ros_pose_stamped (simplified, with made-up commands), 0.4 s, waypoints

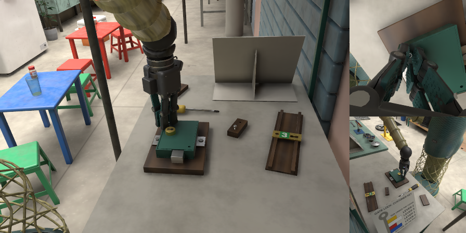R 650 -21 861, -1 0 -100, 57 -82 0, 8. Camera 638 -699 1276, 4 85 -52, 99 -10 -8
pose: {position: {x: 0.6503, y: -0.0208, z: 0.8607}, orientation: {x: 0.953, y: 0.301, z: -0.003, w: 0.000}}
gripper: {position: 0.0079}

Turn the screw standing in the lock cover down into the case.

pose: {position: {x: 0.6489, y: -0.0172, z: 0.8594}, orientation: {x: 0.994, y: 0.105, z: -0.003, w: -0.001}}
gripper: {position: 0.0000}
